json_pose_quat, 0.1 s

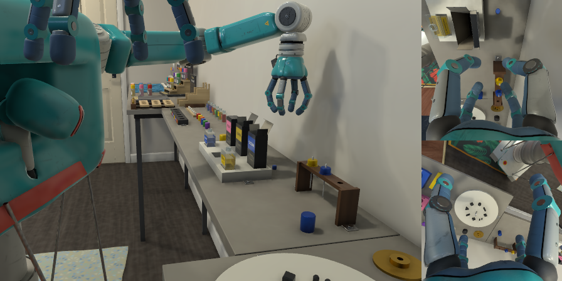R 295 -140 324, 0 0 -100, 0 100 0, 126, tips 0 -73 123, 72 0 123, 0 72 123, -72 0 123. L 489 422 189, -1 -1 -100, 41 91 -1, 46, tips 0 30 123, 30 0 124, 0 -30 123, -30 0 123. Base. Camera 424 -423 321, -14 96 -25, 99 15 1
{"right": {"position": [0.295, -0.140, 0.324], "rotation": [0.001, 0.000, -1.000, 0.000], "gripper": 0.126, "thumb": [0.000, -0.073, 0.123], "index": [0.072, 0.000, 0.123], "middle": [0.000, 0.072, 0.123], "ring": [-0.072, 0.000, 0.123]}, "left": {"position": [0.489, 0.422, 0.189], "rotation": [0.003, -0.209, -0.978, 0.003], "gripper": 0.046, "thumb": [0.000, 0.030, 0.123], "index": [0.030, 0.000, 0.124], "middle": [0.000, -0.030, 0.123], "ring": [-0.030, 0.000, 0.123]}, "base": [0.000, 0.000, 0.000]}

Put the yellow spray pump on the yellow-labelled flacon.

{"left": {"position": [0.515, 0.379, 0.182], "rotation": [0.001, -0.209, -0.978, 0.004]}}
